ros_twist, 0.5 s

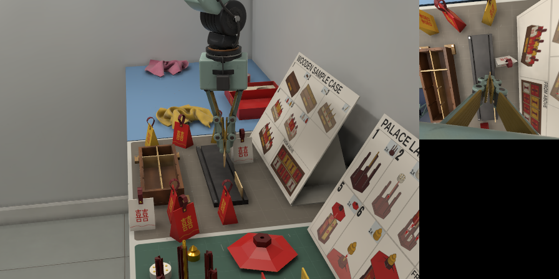R 860 474 81, 0 0 -100, 98 -21 0, 1. Camera 644 -803 651, 12 91 -40, 99 -15 -3

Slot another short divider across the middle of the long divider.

twist: {linear: {x: -0.076, y: -0.010, z: 0.041}, angular: {x: 0.00, y: 0.01, z: -0.69}}
gripper: {position: 0.000}
